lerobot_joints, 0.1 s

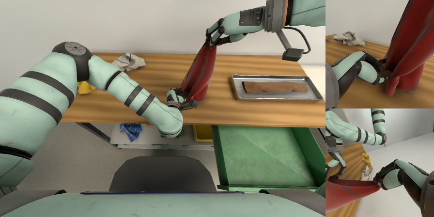R joints 74 86 -48 125 -78 46 127, 443 -139 1133, 44 25 -86, 0 96 27, 0, tips 11 39 102, 19 40 103, 3 45 105. L joints 91 18 -104 115 158 113 -31, 428 -86 906, 45 -65 -62, -82 -57 0, 18, tips 13 -24 104, 18 -55 105, 4 -54 106. Torso joints 249. Base. Head 0 55. Camera 125 -2 1356, 47 0 -88, 0 -100 0
{"right_j1.pos": 73.6, "right_j2.pos": 85.9, "right_j3.pos": -47.9, "right_j4.pos": 124.8, "right_j5.pos": -77.6, "right_j6.pos": 45.8, "right_j7.pos": 126.6, "right_grip.pos": 0, "right_thumb_x.pos": 11.0, "right_thumb_y.pos": 39.1, "right_thumb_z.pos": 101.5, "right_index_x.pos": 18.7, "right_index_y.pos": 39.6, "right_index_z.pos": 103.4, "right_middle_x.pos": 3.4, "right_middle_y.pos": 45.1, "right_middle_z.pos": 105.2, "left_j1.pos": 91.1, "left_j2.pos": 18.2, "left_j3.pos": -103.9, "left_j4.pos": 114.8, "left_j5.pos": 157.8, "left_j6.pos": 112.8, "left_j7.pos": -31.4, "left_grip.pos": 22, "left_thumb_x.pos": 12.9, "left_thumb_y.pos": -24.1, "left_thumb_z.pos": 104.3, "left_index_x.pos": 17.7, "left_index_y.pos": -54.8, "left_index_z.pos": 105.4, "left_middle_x.pos": 3.5, "left_middle_y.pos": -54.4, "left_middle_z.pos": 105.6, "t1.pos": 249.1, "forward.pos": 0.0, "left.pos": 0.0, "turn_left.pos": 0.0, "pan.pos": -0.1, "tilt.pos": 54.9}

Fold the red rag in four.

{"right_j1.pos": 73.7, "right_j2.pos": 85.9, "right_j3.pos": -47.9, "right_j4.pos": 124.8, "right_j5.pos": -77.5, "right_j6.pos": 45.8, "right_j7.pos": 126.6, "right_grip.pos": 0, "right_thumb_x.pos": 15.0, "right_thumb_y.pos": 51.9, "right_thumb_z.pos": 95.5, "right_index_x.pos": 16.8, "right_index_y.pos": 32.1, "right_index_z.pos": 99.6, "right_middle_x.pos": 3.9, "right_middle_y.pos": 37.9, "right_middle_z.pos": 101.7, "left_j1.pos": 89.4, "left_j2.pos": 19.2, "left_j3.pos": -102.6, "left_j4.pos": 114.8, "left_j5.pos": 156.5, "left_j6.pos": 112.6, "left_j7.pos": -33.2, "left_grip.pos": 23, "left_thumb_x.pos": 13.0, "left_thumb_y.pos": -23.7, "left_thumb_z.pos": 104.4, "left_index_x.pos": 17.7, "left_index_y.pos": -55.0, "left_index_z.pos": 105.4, "left_middle_x.pos": 3.6, "left_middle_y.pos": -54.3, "left_middle_z.pos": 105.6, "t1.pos": 248.6, "forward.pos": 0.0, "left.pos": 0.0, "turn_left.pos": 0.0, "pan.pos": -0.1, "tilt.pos": 54.9}
